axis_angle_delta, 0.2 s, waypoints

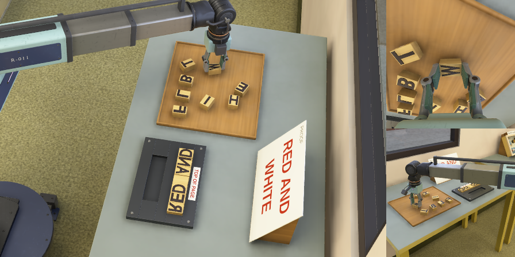R 710 392 35, 0 0 -100, 92 38 0, 41. Camera 770 -988 1439, -5 62 -78, 99 15 6

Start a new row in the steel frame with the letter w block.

position: -0.1 -0.6 2.5; rotation: 0.00 0.00 -1.00 2.0; gripper: 2.6
